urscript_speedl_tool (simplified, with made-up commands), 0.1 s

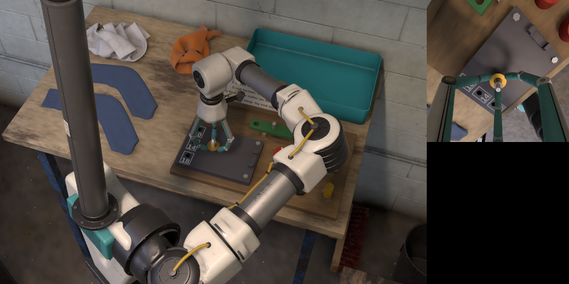R -17 1267 945, 0 100 0, -11 1 -99, 30, tips 0 -21 199, 19 11 199, -18 11 199. Camera 1330, -1 80 60, 100 1 0

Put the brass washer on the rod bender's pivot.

speedl(in_tool([0.005, 0.005, 0.010, 0.00, 0.00, 0.00]), a=5)
rq_move(233)
set_thumb([0.000, 0.000, 0.000])
set_index([0.000, 0.000, 0.000])
set_middle([0.000, 0.000, 0.000])
